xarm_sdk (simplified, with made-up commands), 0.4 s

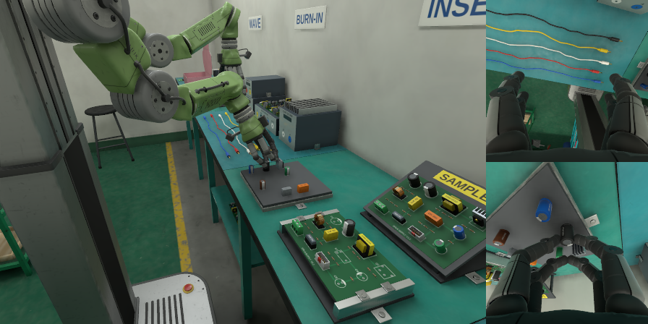R 458 7 858, 43 -26 -87, 50 86 -1, 16, tips 19 -16 146, 18 17 146, -18 7 143, -18 -5 143. L 429 349 1016, -1 0 -100, 18 -98 0, 126, tips 18 74 147, 18 -74 147, -18 -74 147, -18 74 147. Base. Camera 165 -694 1227, 25 86 -44, 96 -29 -3
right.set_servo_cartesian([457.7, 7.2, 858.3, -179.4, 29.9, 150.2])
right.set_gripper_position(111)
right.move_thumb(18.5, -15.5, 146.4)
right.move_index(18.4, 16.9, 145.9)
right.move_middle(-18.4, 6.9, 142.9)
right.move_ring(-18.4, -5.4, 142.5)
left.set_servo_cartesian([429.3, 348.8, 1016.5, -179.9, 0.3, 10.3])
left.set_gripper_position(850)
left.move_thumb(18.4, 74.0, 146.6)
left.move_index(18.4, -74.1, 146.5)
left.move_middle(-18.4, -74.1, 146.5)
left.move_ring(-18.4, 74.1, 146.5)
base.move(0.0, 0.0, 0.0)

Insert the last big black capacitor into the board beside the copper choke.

right.set_servo_cartesian([457.8, 7.7, 874.7, -179.5, 29.9, 150.1])
right.set_gripper_position(21)
right.move_thumb(18.5, -13.4, 145.3)
right.move_index(18.4, 13.8, 145.3)
right.move_middle(-18.4, 13.7, 145.3)
right.move_ring(-18.4, -12.6, 145.2)
left.set_servo_cartesian([429.4, 349.1, 1016.3, -179.8, 0.3, 10.3])
base.move(0.0, 0.1, 0.0)
